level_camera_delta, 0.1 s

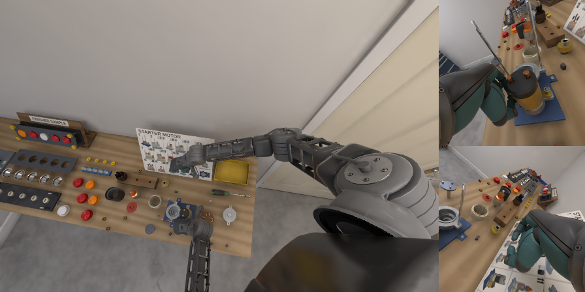R -198 854 258, 0 100 -1, -100 0 3, 5, tips 18 32 106, 18 62 108, 6 43 74, -10 40 66. L -181 960 24, -2 99 15, 99 0 10, 0, tips 16 -36 106, 19 -57 109, 7 -44 69, -10 -42 62. Base. Camera 1027, 0 90 43, 100 0 0

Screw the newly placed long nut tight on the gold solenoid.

R500500500500500500501t500500500i500500500m500500500r500500500 L501501500500500500500t499491496i502509495m500500499r500500500 B500500500
